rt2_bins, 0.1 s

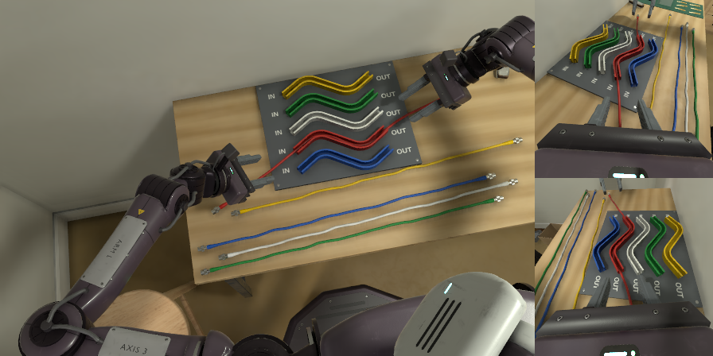R 572 -171 79, -14 73 -67, 98 18 -1, 48. L 485 186 78, 27 -70 -66, -93 -35 0, 48. Base. Camera 110 169 1112, 32 1 -95, -16 -98 -6

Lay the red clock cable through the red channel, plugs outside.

0 117 121 138 129 128 115 136 123 131 138 127 127 123 136 128 128 128
